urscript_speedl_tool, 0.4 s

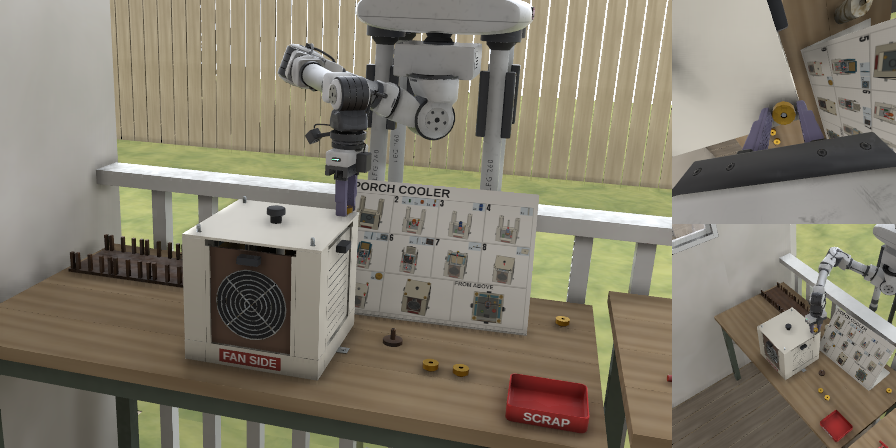R 32 400 1451, 0 100 0, 39 0 92, 36. Base. Camera 658, 1 29 96, 100 -3 0

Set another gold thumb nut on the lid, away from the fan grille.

speedl(in_tool([-0.082, 0.043, -0.106, 0.00, 0.00, -0.35]), a=5)
rq_move(153)
set_base([0.000, 0.000, 0.000])
